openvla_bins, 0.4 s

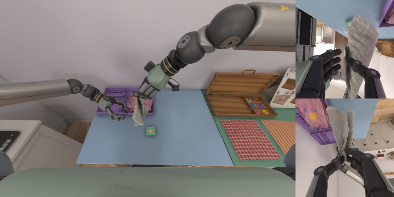R -30 -31 414, -62 44 65, -10 78 -62, 1, tips 0 -9 144, 23 8 147, 0 10 145, -23 21 147. L -133 85 552, 84 54 1, 45 -70 55, 18, tips 0 17 144, 23 -17 146, 0 -18 146, -23 -16 146. Base. Head 0 52. Camera 1451, 0 -62 -79

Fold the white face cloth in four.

128 128 128 128 128 128 0 128 128 128 128 128 128 128 128 128 128 128 128 137 133 125 128 128 128 42 128 130 129 128 128 128 128 128 128 128 127 129 128 128 128 128 128
